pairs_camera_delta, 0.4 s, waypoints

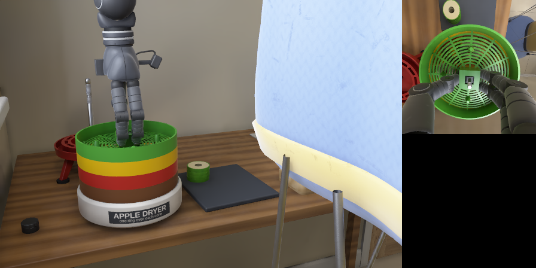R -158 -5 813, 2 96 30, 35 27 -90, 38, tips 0 -30 176, 15 30 178, -15 31 178. Base. Camera 400, 0 -96 -28

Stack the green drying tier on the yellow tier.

position x=+0 y=+0 z=+0 rotation rx=+0.1 ry=+0.0 rz=+0.1 grip=+5 thumb thumb_x=+0 thumb_y=-4 thumb_z=+0 index index_x=+0 index_y=+3 index_z=+0 middle middle_x=+0 middle_y=+3 middle_z=+0 | base forward=+0 left=+0 turn_left=+0.1
